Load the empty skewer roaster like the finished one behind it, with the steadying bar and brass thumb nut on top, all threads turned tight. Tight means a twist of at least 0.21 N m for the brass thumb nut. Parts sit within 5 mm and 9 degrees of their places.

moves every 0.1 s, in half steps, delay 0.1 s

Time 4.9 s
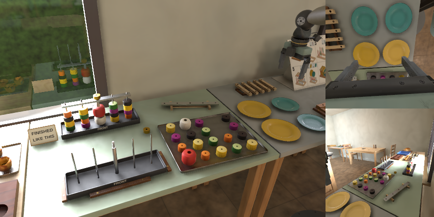C533 R644618515500600500538500407110e692530444

hold
B502500500
B507500500
B515500500
B523500500
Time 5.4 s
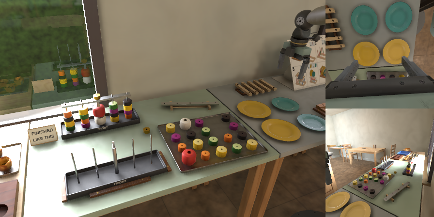C533 R642618514500600500538500407110e691530443

B529500499
B536499499
B542499500
B548500500
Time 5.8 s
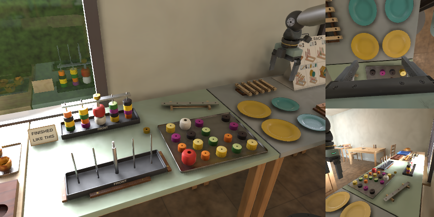C533 R629617509500600500538500407110e680530439

B553500499
B557500499
B561499499
B565499499
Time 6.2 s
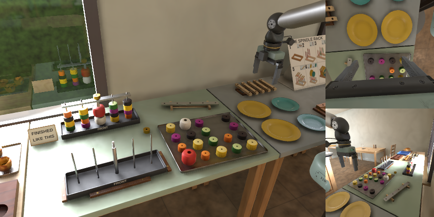C533 R607617500500600500537500407110e658530430

B568500499
B569500499
B570500499
B571500499
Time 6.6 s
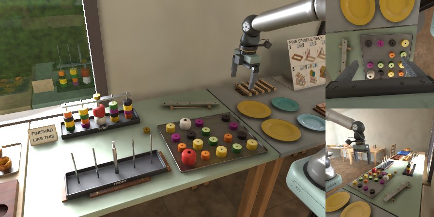C533 R579618489500600500537500407110e631530419

B570500500
B568500500
B567499499
B564499499
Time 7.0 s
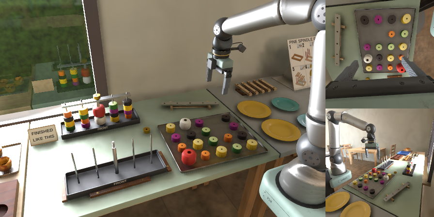C533 R551617478500600500537500407110e602530408

B561501499
B557501499
B552499499
B546499500
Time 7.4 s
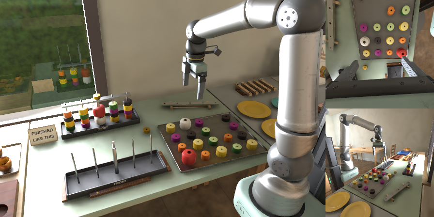C533 R526617468500600500537500407110e576530398

B540501500
B535501499
B528500499
B521500500
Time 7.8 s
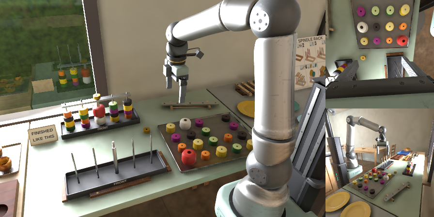C533 R510618462500600500536500407110e559530391

B513500500
B506500500
hold
hold
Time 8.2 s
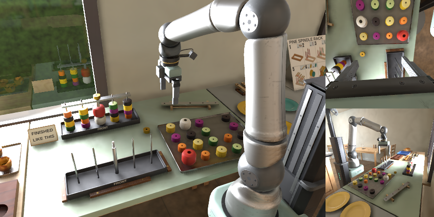C533 R506618460500600500536500407110e553530389

hold
hold
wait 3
Re506500506
R502496490500508500500
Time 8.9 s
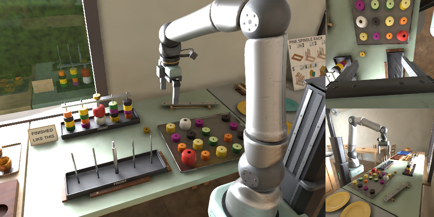C533 R506618460500600500537500407110e553530389

R505486474500520502500
R507474448498536508500
R510464428496552518500
R510458416499560528500
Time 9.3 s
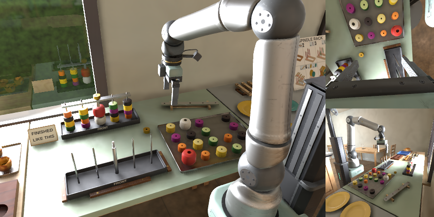C533 R507614452495600500516500401110e558528383

R508456414501562534500
R508456418505562538500e579514374
R508456422509562538500e577530362
R510456422513562532500e568546354
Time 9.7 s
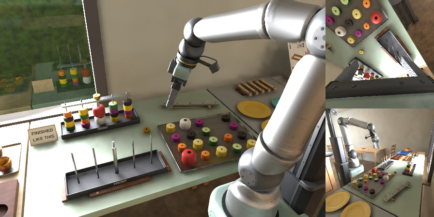C533 R509604434471595511469501405110e575529359

R514454422513562526500e552562351
R514460430510556520500e527566367
R513470448506542510500
R509482470502526502500
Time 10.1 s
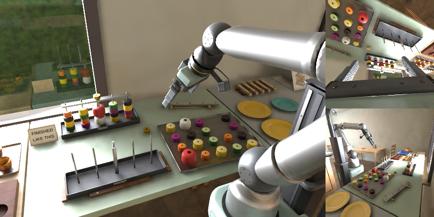C533 R512595417464587534431500428110e586541327

R504492488500512500500
hold
hold
hold
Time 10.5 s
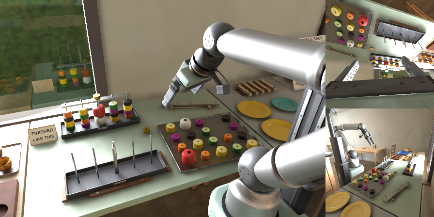C533 R513593415467587538425500434110e585546319

R508516510496500498460
R521536524490502494460
R533556539482506488460
R543572549474510483483
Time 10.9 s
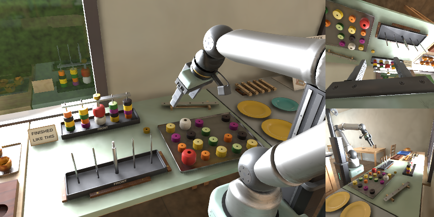C533 R516598418470589533424499435059e584544322

R549578553470512481500
R549578553470510481500e446454597
R549578553470510481500e445458609
R549578555470512481500
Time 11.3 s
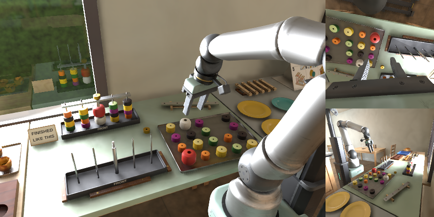C533 R526616430485598513419496442053e574533341

R549578553472512481500
R547576551472510481500
R547576551470510481500
R547574553470512481500
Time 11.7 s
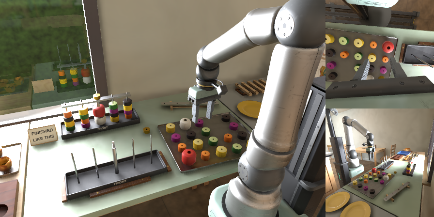C533 R537633441500600490414495450053e565527371

R547574553472512481500
R547574551472510481500
R547574553470510481500
R545570551472510483500
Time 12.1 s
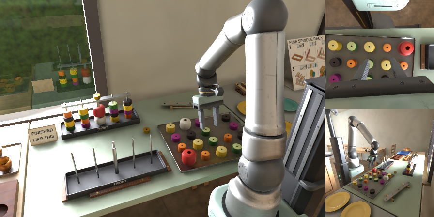C533 R547649453512593467409497458053e559533403

R535556539480508486500e496552596
R525538527490504492500
R512518514496502496500
hold
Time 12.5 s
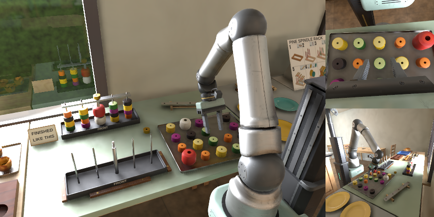C533 R555660461518587453407500463053e557544426

hold
R500500500
R500504500
R500520500
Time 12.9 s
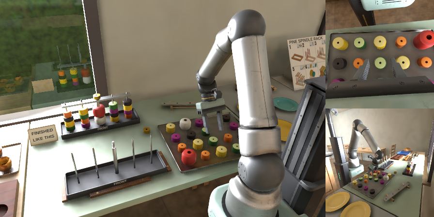C533 R555661461518586453407500463053e557545427

R500536500
R500548500
R502552500
R500542500
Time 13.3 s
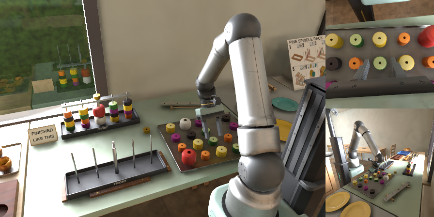C533 R555669461518586453407500463053e556548431

R500528500
R500512500
hold
hold
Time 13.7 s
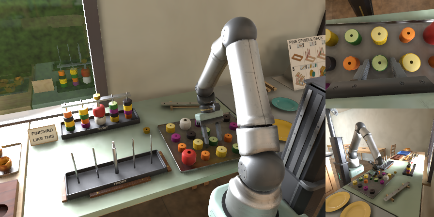C533 R555674461518586453407500463053e555552435

R500500500500500500483
hold
hold
hold
R500498500
